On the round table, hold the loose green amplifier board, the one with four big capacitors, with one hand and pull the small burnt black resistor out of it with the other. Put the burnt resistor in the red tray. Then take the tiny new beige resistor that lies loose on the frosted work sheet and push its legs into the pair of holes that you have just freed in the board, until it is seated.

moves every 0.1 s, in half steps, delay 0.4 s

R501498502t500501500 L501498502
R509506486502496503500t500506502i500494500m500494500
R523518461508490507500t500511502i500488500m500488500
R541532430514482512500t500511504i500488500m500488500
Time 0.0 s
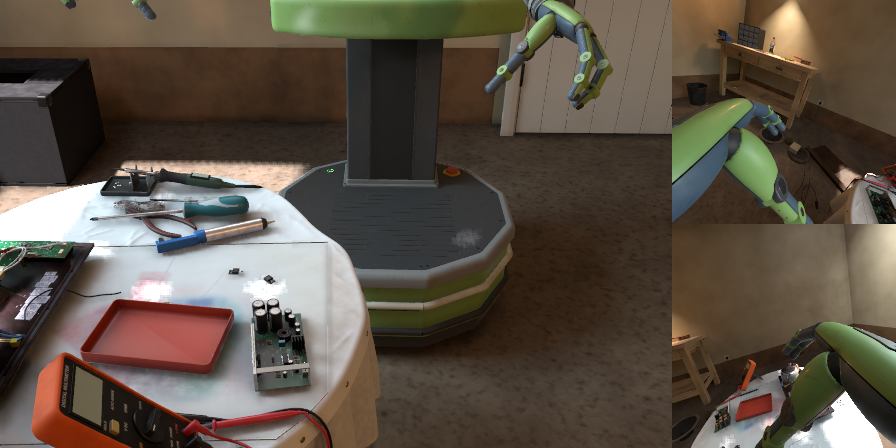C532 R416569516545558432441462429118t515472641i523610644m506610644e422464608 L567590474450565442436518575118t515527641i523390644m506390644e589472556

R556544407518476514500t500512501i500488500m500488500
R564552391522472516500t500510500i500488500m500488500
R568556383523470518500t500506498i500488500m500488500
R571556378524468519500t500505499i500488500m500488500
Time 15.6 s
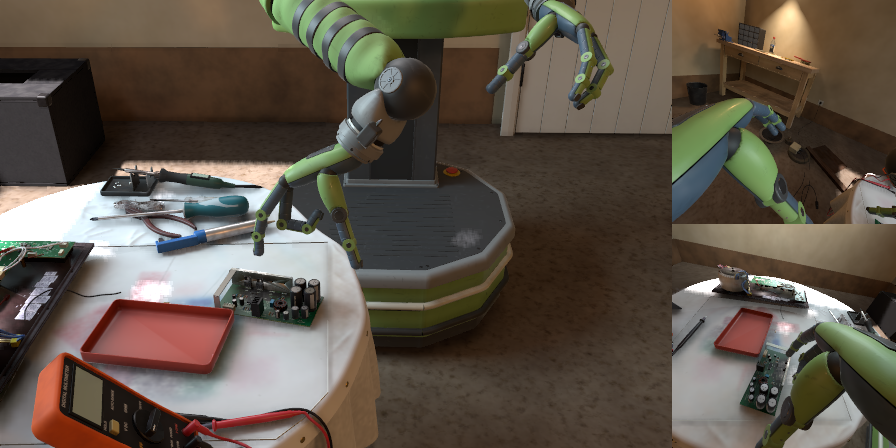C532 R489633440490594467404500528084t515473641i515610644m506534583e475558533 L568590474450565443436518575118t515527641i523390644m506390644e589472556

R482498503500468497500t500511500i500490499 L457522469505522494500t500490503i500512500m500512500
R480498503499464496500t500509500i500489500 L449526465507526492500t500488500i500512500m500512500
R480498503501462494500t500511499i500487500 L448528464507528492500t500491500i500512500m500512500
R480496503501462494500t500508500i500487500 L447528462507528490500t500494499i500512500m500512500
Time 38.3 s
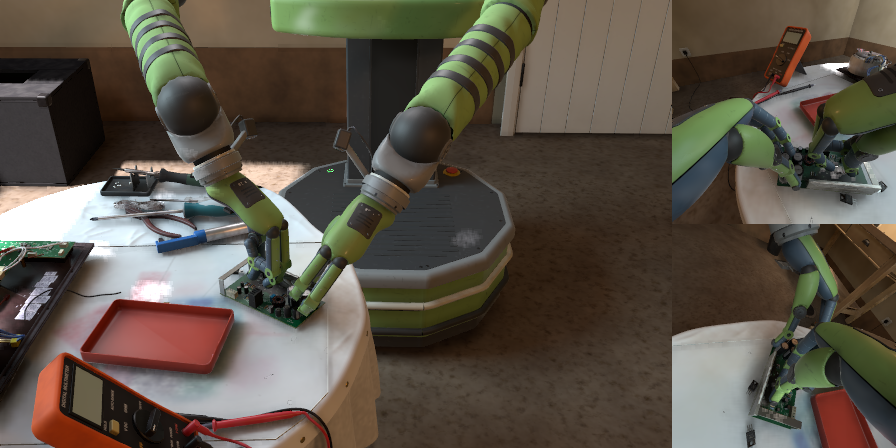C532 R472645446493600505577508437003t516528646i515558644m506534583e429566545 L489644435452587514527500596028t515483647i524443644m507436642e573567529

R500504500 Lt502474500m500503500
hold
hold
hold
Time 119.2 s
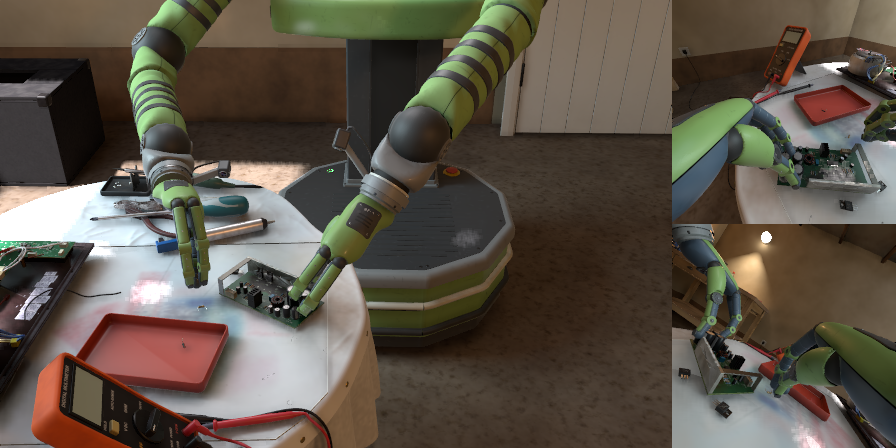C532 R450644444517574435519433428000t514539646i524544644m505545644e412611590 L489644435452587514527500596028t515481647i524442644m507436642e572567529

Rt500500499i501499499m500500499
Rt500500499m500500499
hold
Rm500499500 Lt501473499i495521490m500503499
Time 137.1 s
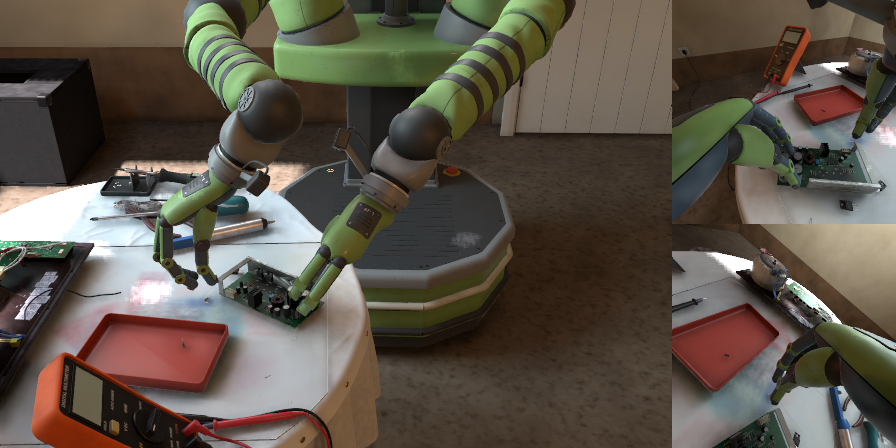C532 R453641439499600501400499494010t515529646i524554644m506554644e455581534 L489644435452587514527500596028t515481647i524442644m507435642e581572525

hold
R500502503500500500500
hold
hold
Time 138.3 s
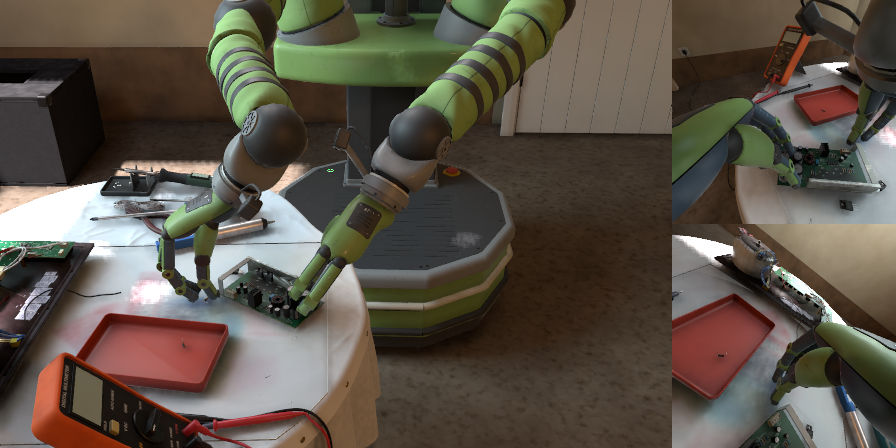C532 R453646439498600501400498504010t515529646i524554644m506554644e463582533 L489644435452587514527500596028t515481647i524442644m507435642e581572525

R502508503
R500506503
R500504503
hold
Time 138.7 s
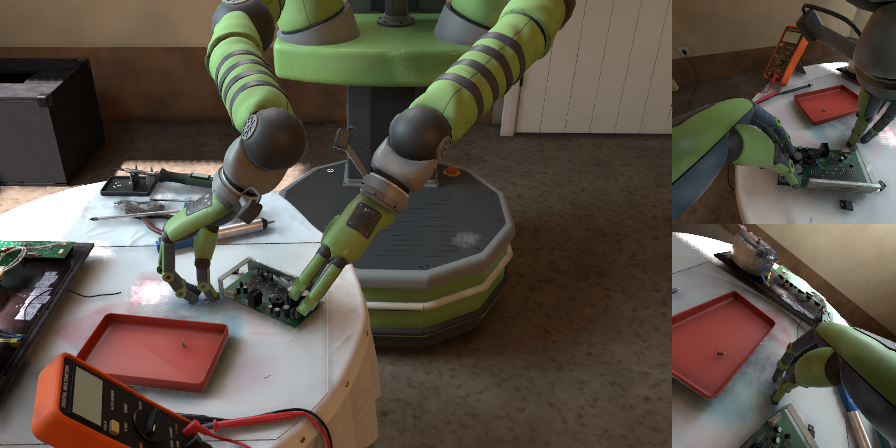C532 R453648440498600501400498504010t515529646i524554644m506554644e463583533 L489644435452587514527500596028t515481647i524442644m507435642e581572525

Rt500499500i499500499
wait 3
Rt500505499i500496500m500495500
hold
Rt500505499m500495500
Rt500505499i500496500m500495500
Rt500505499m500495500
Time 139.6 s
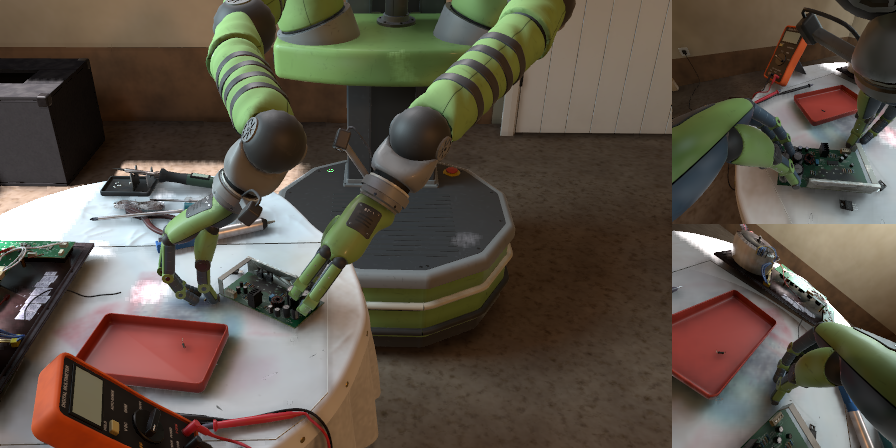C532 R453649440498600501400498504010t515529646i523554643m506554644e463583533 L489644435452587514527500596028t515481647i524442644m507435642e581572525

Ri500496501
Rt500502500i500500499m500499499
Rt500505500i499498499m499498499
Rt501509500i499497498m499497498
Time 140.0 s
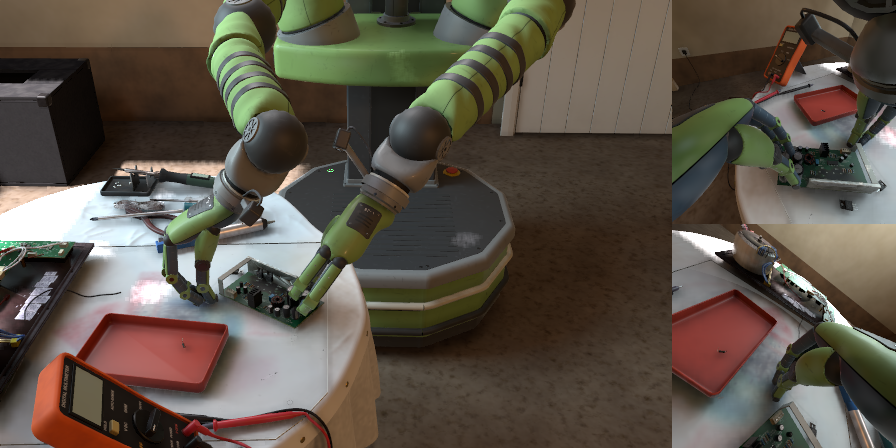C532 R453649440499600501400499504000t515535646i523548644m507547644e463583533 L489644435452587514527500596028t515481647i524442644m507435642e581572525

Rt501509499
Rt501509499
hold
Ri499496498m500496498
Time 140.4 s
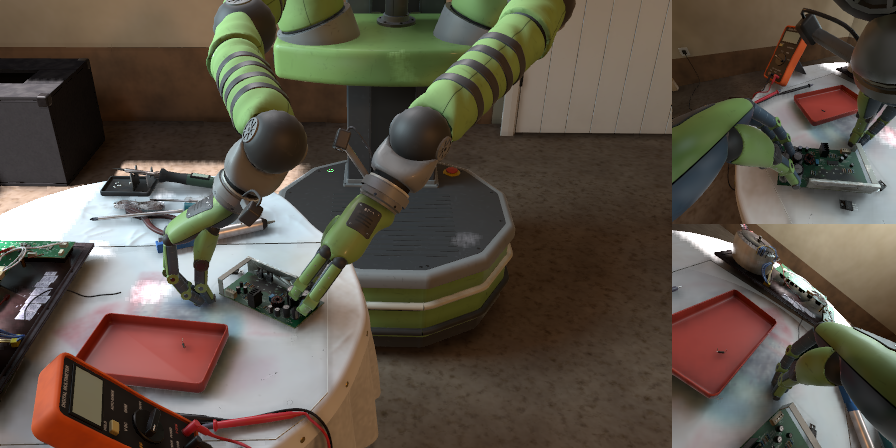C532 R453649440498600501400498504000t515535646i523547643m506546644e463583533 L489644435452587514527500596028t515481647i524442644m507435642e581572525

Rt500509499
hold
Rt501509499
hold
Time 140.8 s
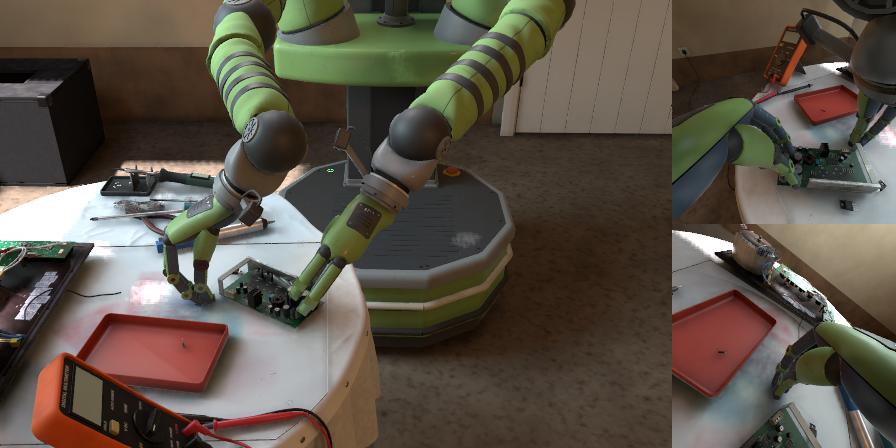C532 R453649440498600501400498504000t515536645i523547643m506546644e463583533 L489644435452587514527500596028t515481647i524442644m507435642e581572525

hold
R500496503
R500490503
R500482503
R500478503
R500480503
hold
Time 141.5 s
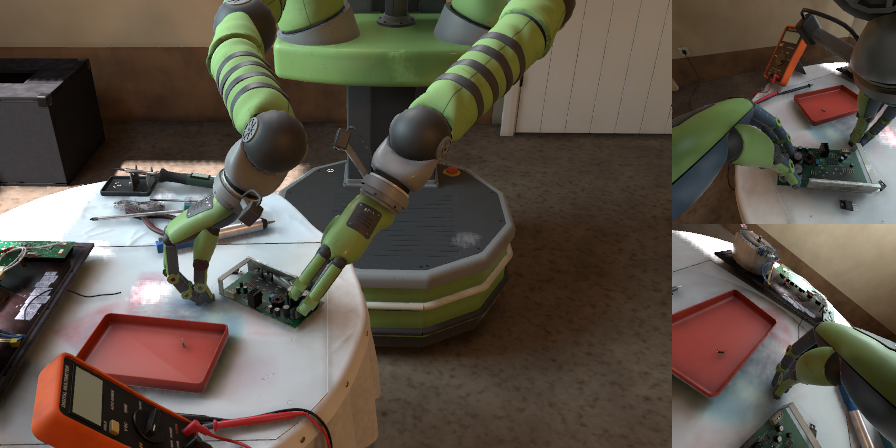C532 R453648440498600501400498504000t515537645i523547643m506546644e463583533 L489644435452587514527500596028t515481647i524442644m507435642e581572525

hold
hold
hold
R501484502502486499500
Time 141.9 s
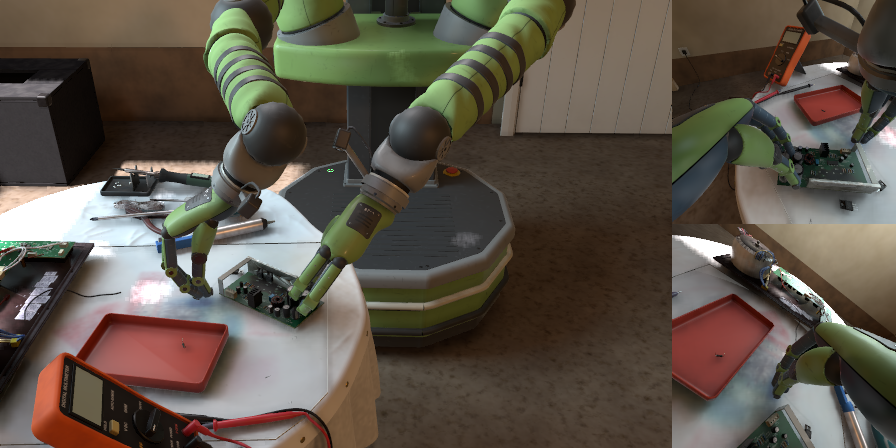C532 R453646440498600501400498504000t515537645i523547643m506546644e462582533 L489644435452587514527500596028t515481647i524442644m507435642e581572525

R501470502505472496500
R500460503506460495500
R501460504508452494500
R505468506508448494500
R508480507508448494500e435496520
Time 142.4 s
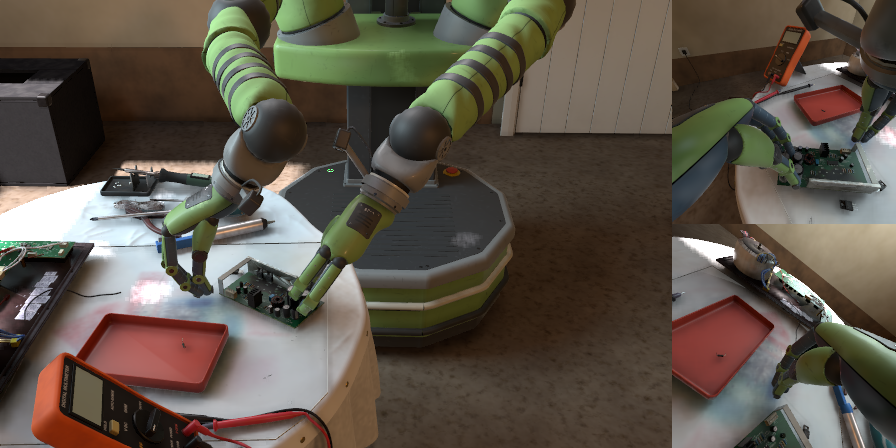C532 R453644440499600502400499498000t515537645i523547643m506546644e458581534 L489644435452587514527500596028t515481647i524442644m507435642e581572525

R512490509507448492500e440502520
R513494511507448492500e446504518
R513496511507448492500e448504521
R514498509508448494500e457502519
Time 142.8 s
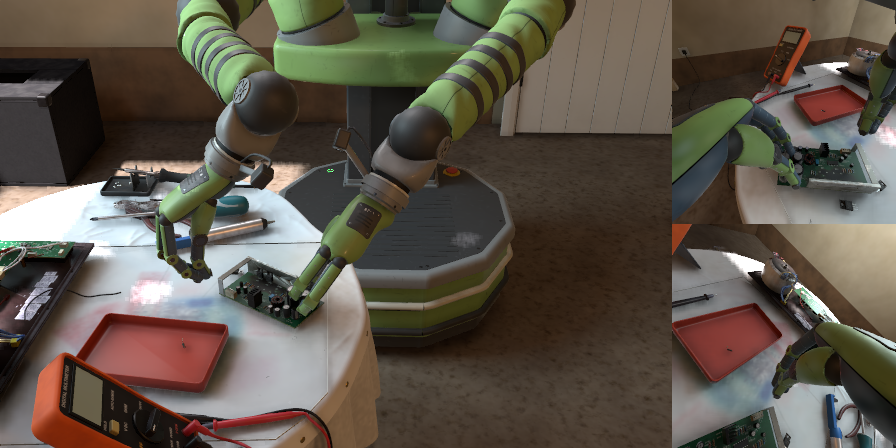C532 R454638441501600507406503466000t515537645i523547643m506546644e446578537 L489644435452587514527500596028t515481647i524442644m507435642e581572525

R514498509508448494500e461504518
R513496508508448494500
R514496509507448492500
R513496511507448492500
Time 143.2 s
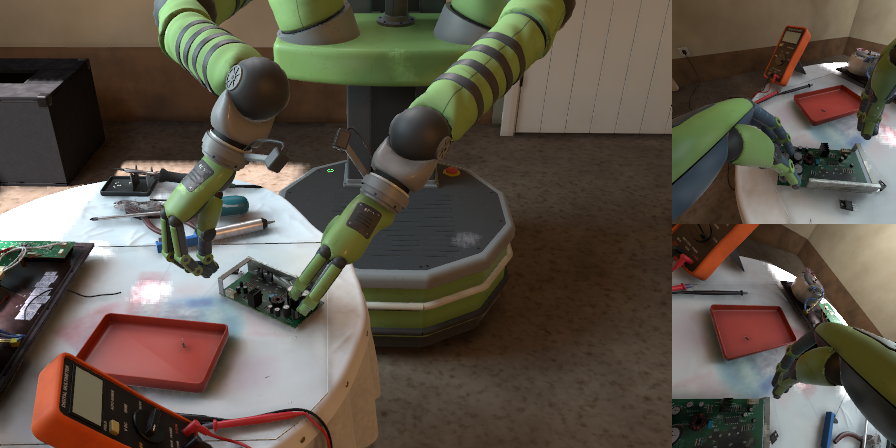C532 R456638442501599511419508443000t515537645i523547643m506546644e436578540 L489644435452587514527500596028t515481647i524442644m507435642e581572525

R514498509507448492500
R514498509508448494500e478508514
R514496509508446494500e483512510
R514496509508448494500
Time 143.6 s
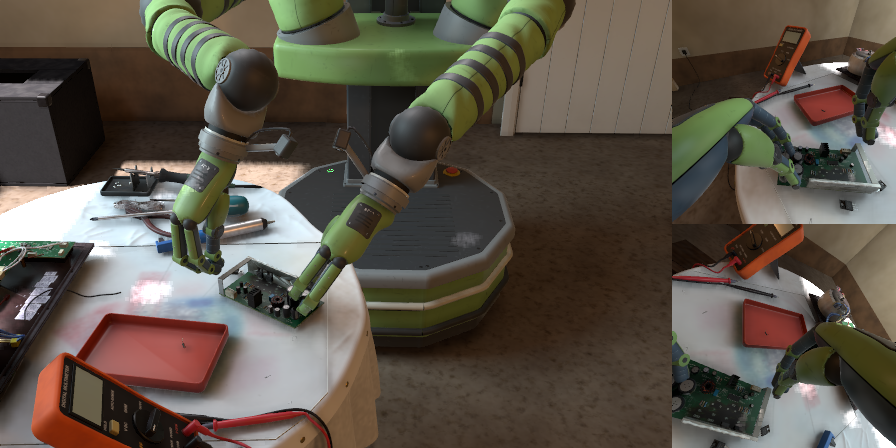C532 R459638444500599517443514419000t515537645i523547643m506546644e430578543 L489644435452587514527500596028t515481647i524442644m507435642e581572525

R513496511508448494500
R514498509507450492500
R514498509507452492500
R512502509506458495500
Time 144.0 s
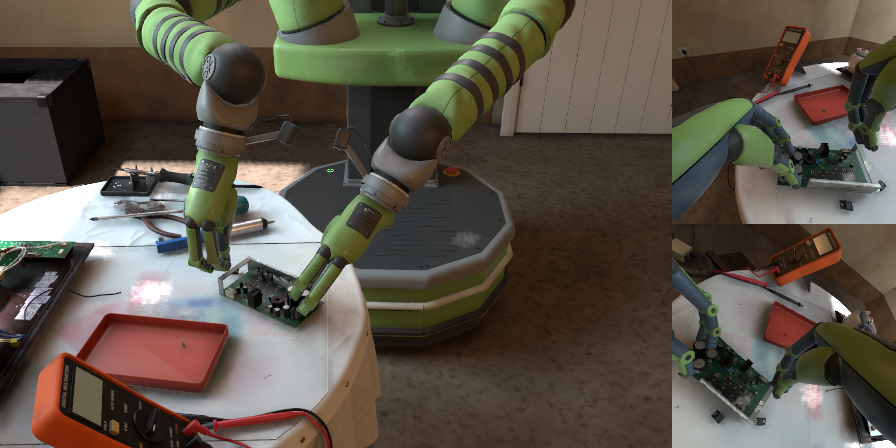C532 R460637446498598521467519407000t515537645i523547643m506546644e427579545 L489644435452587514527500596028t515481647i524442644m507435642e581572525

R509510506505470496500
R505518504503482498500e506518498
R502516503
hold
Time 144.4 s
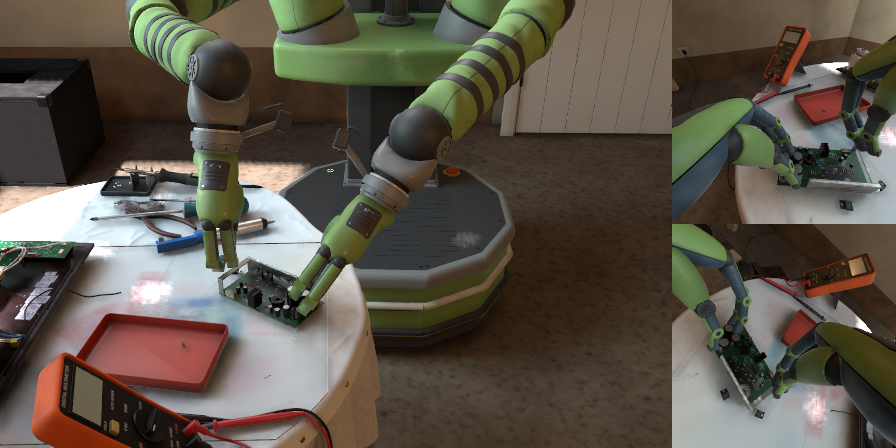C532 R462637447495597524495524403000t515537645i523547643m506546644e425579546 L489644435452587514527500596028t515481647i524442644m507435642e581572525

R501502502
hold
hold
hold
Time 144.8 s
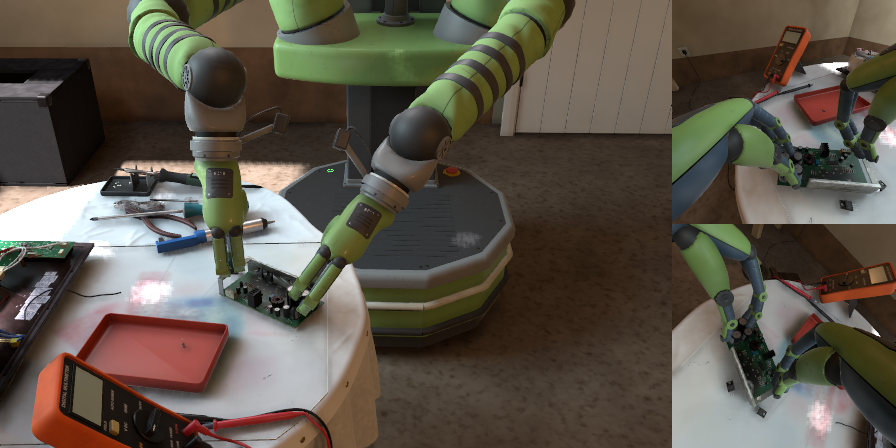C532 R463640448494597525503525403000t515537645i523547643m506546644e425581546 L489644435452587514527500596028t515481647i524442644m507435642e581572525

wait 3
R502496499
hold
hold
R501498502
hold
hold
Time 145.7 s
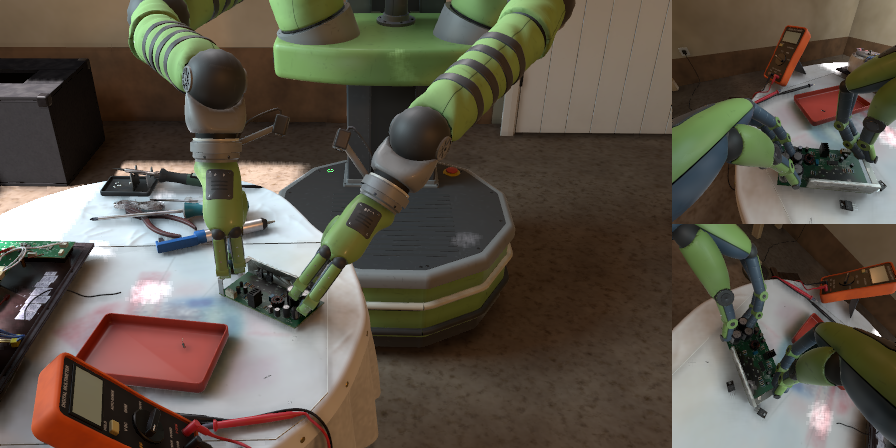C532 R463640447494597525503525403000t515537645i523547643m506546644e426581546 L489644435452587514527500596028t515481647i524442644m507435642e581572525

R501502502
R501504502
R501506502
R500504500
hold
R501502502t501509499
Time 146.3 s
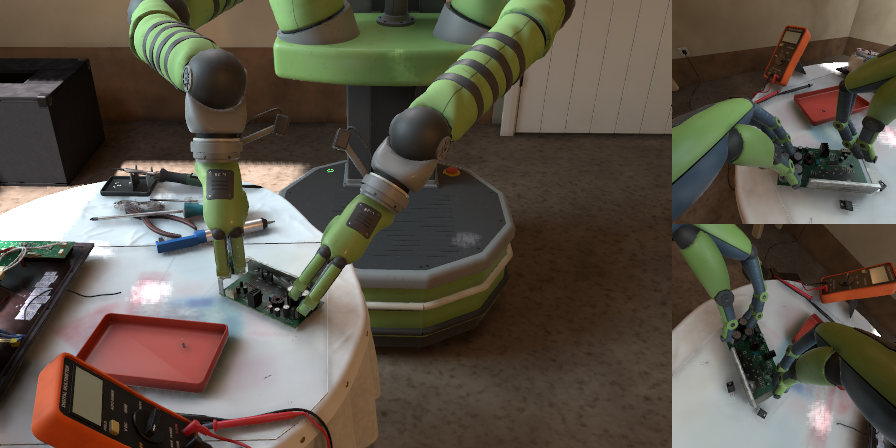C532 R463641447494597525503525403000t515537645i523547643m506546644e426581546 L489644435452587514527500596028t515481647i524442644m507435642e581572525

hold
hold
Rt500507500i499496499m500497499 Lt503473499
Rt500502500i500499500m500499500
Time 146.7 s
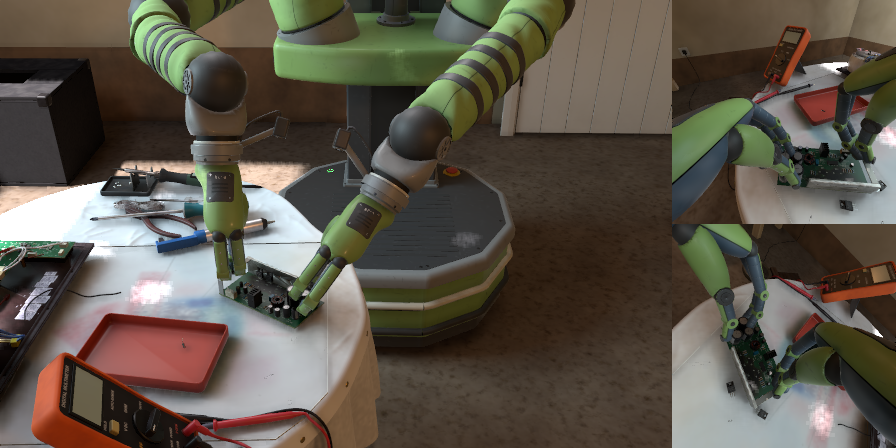C532 R463641447494597525503525403000t515537645i523547643m506546644e426582546 L489644435452587514527500596028t515481647i524442644m507435642e581572525

Rt500499500i500501500m500501500
Rt500499500m500502500
Rt500498500i500502499m500503500
Rt500498500i500503499m500504500
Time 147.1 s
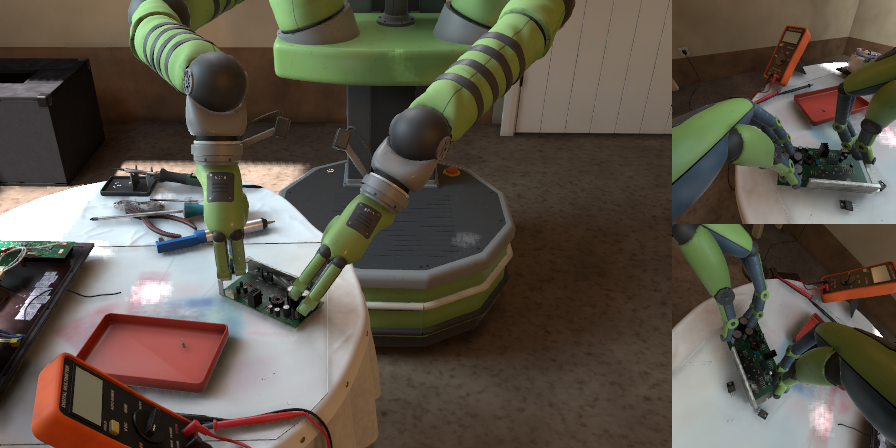C532 R463641447494597525503525403000t515537646i523547644m506546644e426582546 L489644435452587514527500596028t516481647i524442644m507435642e581572525

Rt500493501i500506500m500508501
Rt500491501m500509501
Rt500491501i500502501m500509501
Rt500497500
